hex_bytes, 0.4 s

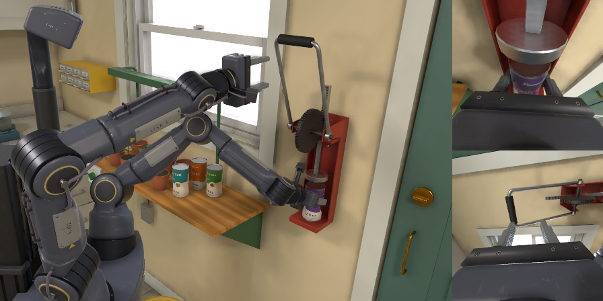R 96 164 967, 69 -9 72, 6 100 7, 54. L 322 620 1201, 63 42 65, 72 0 -69, 63. Camera 745, 1 36 93, 100 -4 0

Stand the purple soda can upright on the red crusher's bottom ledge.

7FF7FE7FB8008008008327DA8038127FA7FE7EB460
